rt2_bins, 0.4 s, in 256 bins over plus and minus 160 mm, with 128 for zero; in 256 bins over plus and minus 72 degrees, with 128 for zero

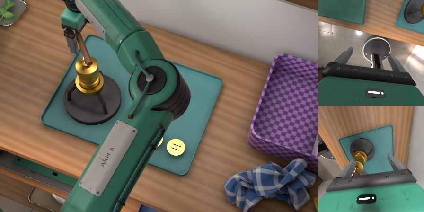R 690 -53 978, -1 0 -100, 99 -11 -1, 100. L 408 202 1100, -1 -1 -100, 0 -100 1, 110. Camera -34 -479 2095, 46 14 -88, 32 -95 2

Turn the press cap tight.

0 137 92 128 129 128 152 24 128 128 128 128 128 128 0
